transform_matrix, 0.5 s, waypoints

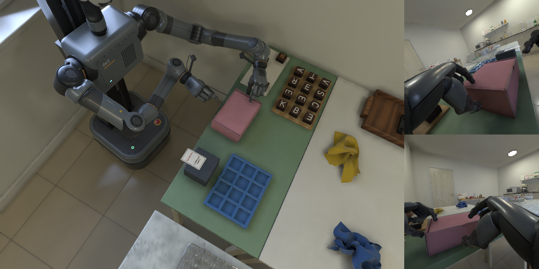R 496 185 84, 77 33 -54, 61 -61 51, 29, tips 17 15 124, 26 77 125, 6 43 75, -13 40 67. L 630 309 62, 14 -56 -82, -66 57 -50, 29, tips 17 -15 124, 26 -78 124, 6 -44 75, -13 -41 67. Base. Camera 847 -447 1197, -22 36 -91, 79 61 5
right matrix: 0.165 0.613 0.773 0.496 0.725 -0.606 0.327 0.185 0.669 0.506 -0.544 0.084; gripper: 0.029; thumb: 0.017 0.015 0.124; index: 0.026 0.077 0.125; middle: 0.006 0.043 0.075; ring: -0.013 0.040 0.067
left matrix: -0.742 -0.656 0.138 0.630 -0.605 0.566 -0.560 0.309 0.289 -0.499 -0.817 0.062; gripper: 0.029; thumb: 0.017 -0.015 0.124; index: 0.026 -0.078 0.124; middle: 0.006 -0.044 0.075; ring: -0.013 -0.041 0.067
base: 0.000 0.000 0.000

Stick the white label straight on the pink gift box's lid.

right matrix: 0.191 0.599 0.778 0.512 0.784 -0.569 0.246 0.071 0.590 0.563 -0.579 0.090; middle: 0.006 0.044 0.075
left matrix: -0.756 -0.643 0.124 0.656 -0.578 0.566 -0.587 0.281 0.307 -0.516 -0.800 0.118; index: 0.026 -0.077 0.124; ring: -0.013 -0.041 0.066
